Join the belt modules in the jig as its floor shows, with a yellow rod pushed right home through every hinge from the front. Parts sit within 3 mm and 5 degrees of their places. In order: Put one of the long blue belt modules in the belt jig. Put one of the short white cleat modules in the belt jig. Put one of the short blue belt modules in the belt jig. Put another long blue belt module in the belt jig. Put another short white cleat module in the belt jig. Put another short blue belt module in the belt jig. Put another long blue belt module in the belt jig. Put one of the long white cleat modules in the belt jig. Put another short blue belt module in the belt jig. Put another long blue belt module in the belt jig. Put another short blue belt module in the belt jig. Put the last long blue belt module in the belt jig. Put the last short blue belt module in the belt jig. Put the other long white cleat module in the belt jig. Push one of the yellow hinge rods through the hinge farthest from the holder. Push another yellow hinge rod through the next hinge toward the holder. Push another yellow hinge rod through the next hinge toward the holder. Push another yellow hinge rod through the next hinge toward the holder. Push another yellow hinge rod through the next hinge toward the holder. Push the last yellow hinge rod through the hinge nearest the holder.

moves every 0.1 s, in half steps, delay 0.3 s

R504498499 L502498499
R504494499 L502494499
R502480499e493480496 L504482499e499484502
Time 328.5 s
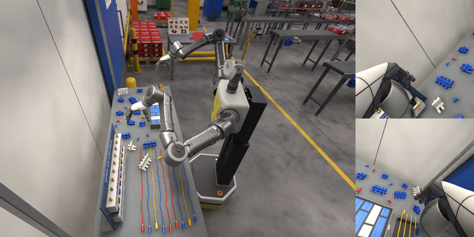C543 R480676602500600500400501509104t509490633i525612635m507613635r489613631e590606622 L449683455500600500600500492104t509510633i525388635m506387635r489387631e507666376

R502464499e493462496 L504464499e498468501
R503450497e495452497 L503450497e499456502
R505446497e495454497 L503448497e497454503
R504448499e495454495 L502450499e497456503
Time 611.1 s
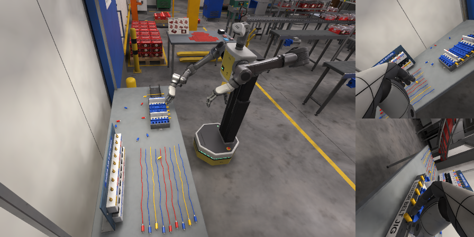C543 R490742582451587491515498401008t516534633i518568635m507547574r489539568e550713689 L572661475500600500599500516104t509510633i525388635m506387635r489387631e681590498

R493500603478500494500m499500502
R482500602478500496500m500501502
R474502598480498495500
R465504586482498494500m500500501
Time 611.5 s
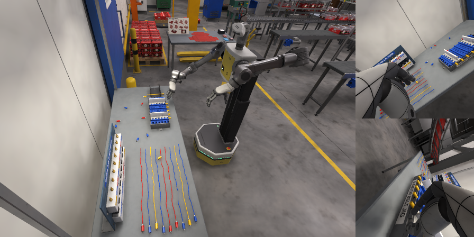C543 R490741600454586478516484403009t516533634i517569636m507546578r489543571e557714709 L572660475500600500599500516104t509510633i525388635m506387635r489387631e681590498

R461504571484500496500
R462504545489500499500
R466504521494500500500
R481502505
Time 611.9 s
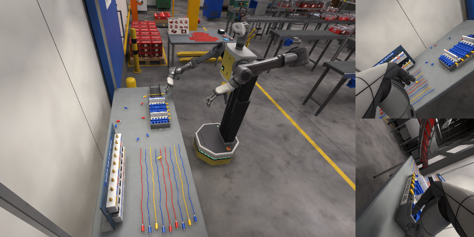C543 R484742619457584465516469406010t516532634i517569636m507547580r489543571e560708724 L572660475500600500599500516104t509510633i525388635m506387635r489387631e681590498

hold
hold
hold
R503512503
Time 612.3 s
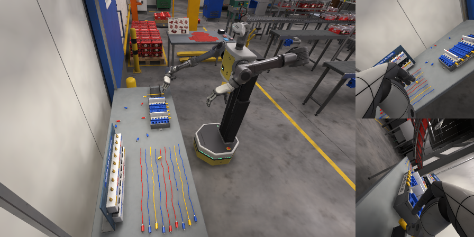C543 R478742623458582462516465408010t516532634i517569636m507547580r489543571e558706724 L572660475500600500599500516104t509510633i525388635m506387635r489387631e681590498

R505526503502500499500
R505530503
R502526501
R502514501
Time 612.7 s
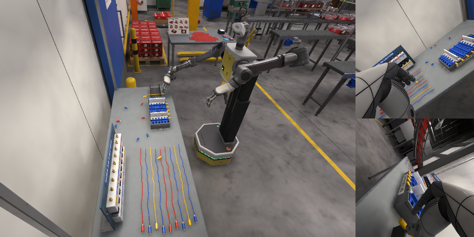C543 R479744623458582462516466407010t516532634i517569636m507547580r489543571e559707723 L572660475500600500599500516104t509510633i525388635m506387635r489387631e681590498

R502504501
hold
hold
Rt500501500i500497500
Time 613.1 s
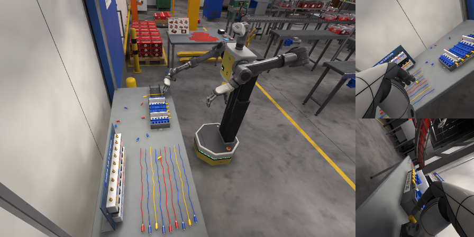C543 R479749623458583463516466407010t516532634i517569636m507547580r489543571e559709722 L572660475500600500599500516104t509510633i525388635m506387635r489387631e681590498

R501500502498500501500t501504500i500494500
hold
R502500501t501504500i501494500
Rt501504500
R502498501i500499499
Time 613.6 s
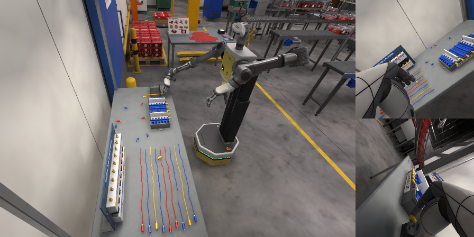C543 R479749623458582462516466407004t516535634i517564636m507547580r489543571e559709722 L572660475500600500599500516104t509510633i525388635m506387635r489387631e681590498

Rt500503499i500494498
Rt501509497i502488496m500500497r500500498
Rt501515495i503482494r500500497
Rt501517494i503483493m500500496r500500497
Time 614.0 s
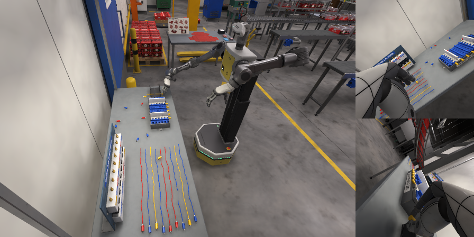C543 R479749623458582462516466407002t516537634i517563636m507547580r489543571e559709722 L572660475500600500599500516104t509510633i525388635m506387635r489387631e681590498

Rr500497499
Ri503484494r500497499
Rr500497499
Rr500498500
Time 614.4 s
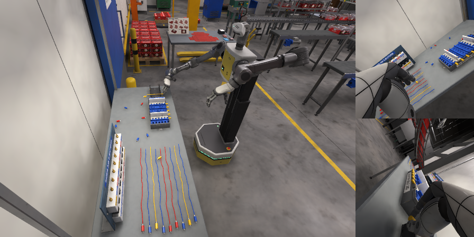C543 R479749623458582462516466407000t516537634i517560635m507547576r489543568e559709722 L572660475500600500599500516104t509510633i525388635m506387635r489387631e681590498

Rr500498501
hold
hold
hold
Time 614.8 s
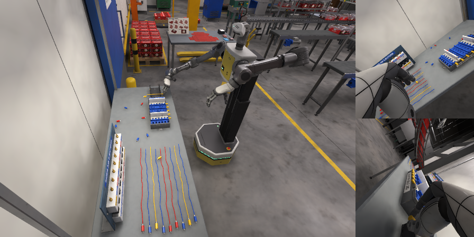C543 R479749623458582462516466407000t516538634i518561636m507547576r489538568e559709722 L572660475500600500599500516104t509510633i525388635m506387635r489387631e681590498

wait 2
R505482503
R511466503502500499500
R530466504506502498500
R554478508510502499500
R582488513515502500500e537514531
R599492515519502501500e550522530
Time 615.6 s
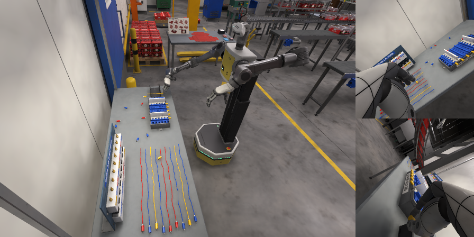C543 R480745623458583463516467407000t516538634i518561636m507547576r489538568e560707725 L572660475500600500599500516104t509510633i525388635m506387635r489387631e681590498

R609496514521504501500
R610498510521504501500
R612502501521502501500
R609504489521502501500
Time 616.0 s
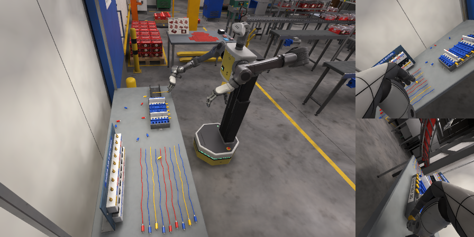C543 R498743626457587474514478403000t516538634i518561636m507547576r489538568e570711731 L572660475500600500599500516104t509510633i525388635m506387635r489387631e681590498

R597502470519502501500
R584504451515502500500
R563506427510502499500
R543508412e489546404
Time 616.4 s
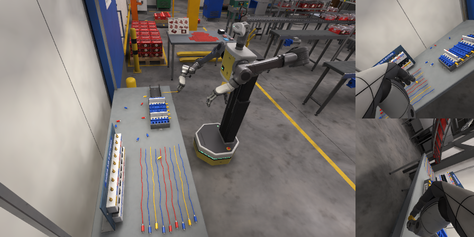C543 R521743626456589489511493401000t516538634i518561636m507547576r489538568e578719730 L572660475500600500599500516104t509510633i525388635m506387635r489387631e681590498

R521508407502500499500e482538401
R504506414e478524411
R490504439e477508436
R482502465e482498463
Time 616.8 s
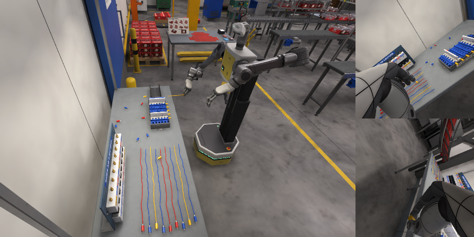C543 R533745610456590495510500401000t516538634i518561636m507547576r489538568e577728711 L572661475500600500599500516104t509510633i525388635m506387635r489387631e681591498

R486500487e490496484
hold
hold
hold
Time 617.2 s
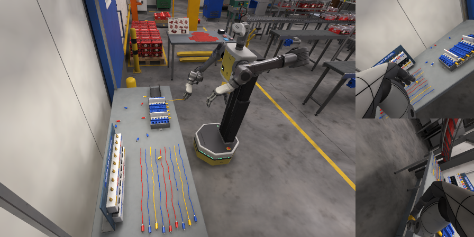C543 R530746598456590496510500401000t516538634i518561636m507547576r489538568e573729702 L572660475500600500599500516104t509510633i525388635m506387635r489387631e681590498

R496498501501498504500
R492500500500498506500
R490500501
R492498502
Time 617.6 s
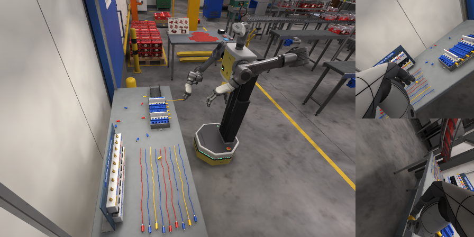C543 R530746598456590495510500401000t516538634i518561636m507547576r489538568e572729702 L572660475500600500599500516104t509510633i525388635m506387635r489387631e681590498

R490498501
R487498499
R484498500
R484498500
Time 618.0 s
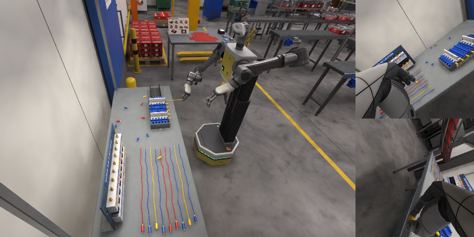C543 R527746597454588495511500401000t516538634i518561636m507547576r489538568e572728702 L572660475500600500599500516104t509510633i525388635m506387635r489387631e681590498

R492498500
R498498501
hold
hold
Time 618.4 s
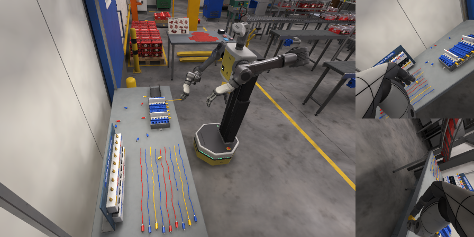C543 R524746597454588495511500401000t516538634i518561636m507547576r489538568e570727702 L572660475500600500599500516104t509510633i525388635m506387635r489387631e681590498

R479498499
R455498493
R440498491
R433498489
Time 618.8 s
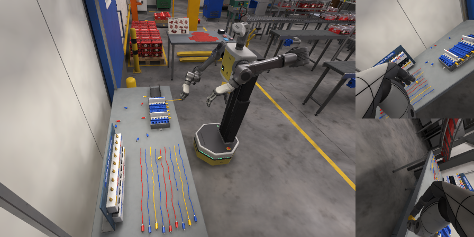C543 R522746596454588495511500401000t516538634i518561636m507547576r489538568e569726701 L572660475500600500599500516104t509510633i525388635m506387635r489387631e681590498

R429498490500500500500
R431498490
R431498491
R433496491e468478473
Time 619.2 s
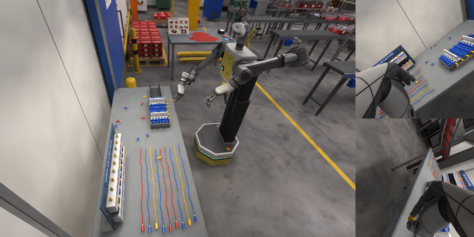C543 R507746594454589495511500401000t516538634i518561636m507547576r489538568e560721698 L572660475500600500599500516104t509510633i525388635m506387635r489387631e681590498

R442496493
R455498493
R468498496
R481498499
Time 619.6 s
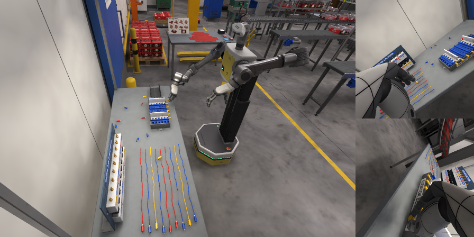C543 R493746591454589495511500401000t516538634i518561636m507547576r489538568e553716693 L572660475500600500599500516104t509510633i525388635m506387635r489387631e681591498

R492498500
hold
hold
hold
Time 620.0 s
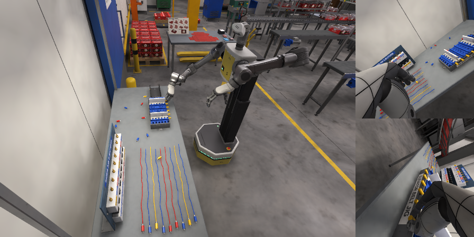C543 R488746590454589495511500401000t516538634i518561636m507547576r489538568e551714691 L572660475500600500599500516104t509510633i525388635m506387635r489387631e681591498

R501498502t502512496i502487495r500499501
R499498502t501504499i501496499
Rt500499500i500501500r500501500
Rr500501499
R501496502t500499500
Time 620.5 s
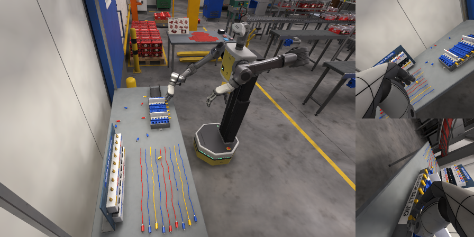C543 R488746590454589495511500401000t516537634i518561636m507547576r489538569e551714691 L572660475500600500599500516104t509510633i525388635m506387635r489387631e681591498

R501492502t500499500i500501500
R501478502t499497500i499503500
R507462502t499493500i499509499m500500501r500501501
R524450506t498488500i498511500m500500502r500503502
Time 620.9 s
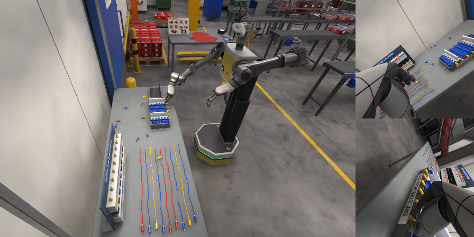C543 R488746590454589495511500401003t516536634i518563636m507547576r489539568e551714691 L572660475500600500599500516104t509510633i525388635m506387635r489387631e681591498

R544446511t498489500i499512500m500500502r500504503
R559446513t499494500m500500502
R568450515t500499500m500500502
R559460513m500500502
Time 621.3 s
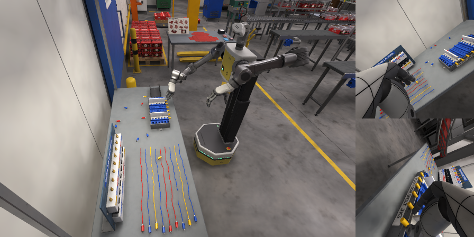C543 R492737591454588495511500401019t514525634i517574636m507547577r489541570e550712693 L572661475500600500599500516104t509510633i525388635m506387635r489387631e681591498

R546472508r500501500
R526484503m500500501
R509494504
hold
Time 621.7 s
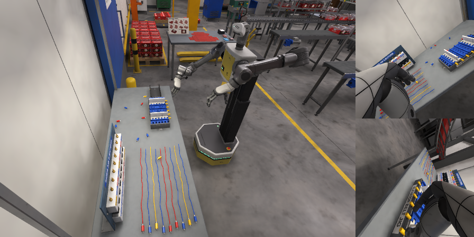C543 R504728593453588495511500401022t514524634i517578636m507547579r489543571e551713697 L572660475500600500599500516104t509510633i525388635m506387635r489387631e681591498

hold
hold
hold
hold
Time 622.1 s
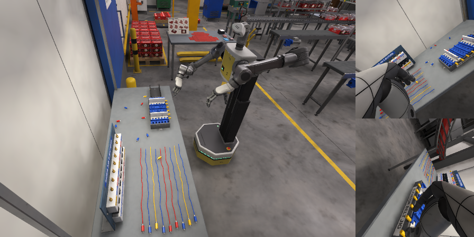C543 R505727594454589495511500401022t514524634i517578636m507547580r489544571e551713697 L572660475500600500599500516104t509510633i525388635m506387635r489387631e681591498

hold
hold
hold
hold
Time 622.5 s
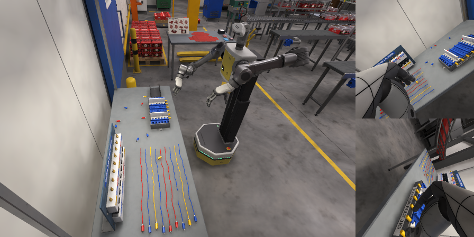C543 R505727594454589495511500401022t514524634i517578636m507547580r489544571e551713697 L572660475500600500599500516104t509510633i525388635m506387635r489387631e681591498

hold
hold
hold
hold
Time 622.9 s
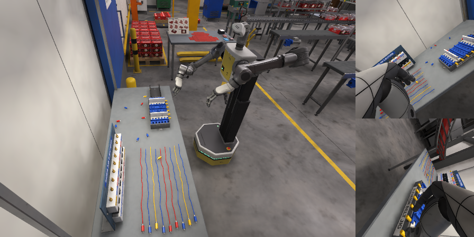C543 R505727594454589495511500401022t514524634i517578636m507547580r489544571e551713697 L572660475500600500599500516104t509510633i525388635m506387635r489387631e681591498

done
